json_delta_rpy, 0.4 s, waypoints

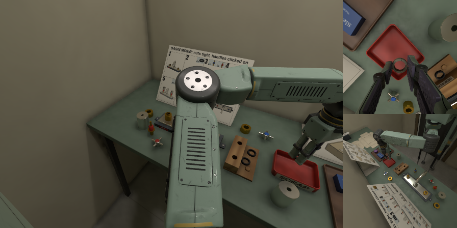R 711 -152 97, 0 0 -100, -71 70 0, 30. Base. Head 31 40. Camera 229 44 523, 66 40 -64, 52 -86 0

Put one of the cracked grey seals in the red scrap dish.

{"arm": {"position": {"x": 0.5, "y": -31.7, "z": -10.4}, "rotation": {"roll": -0.3, "pitch": -0.2, "yaw": 0.0}, "grip": 0.17}, "base": {"forward": 0.0, "left": 0.1, "turn_left": 0.0}}
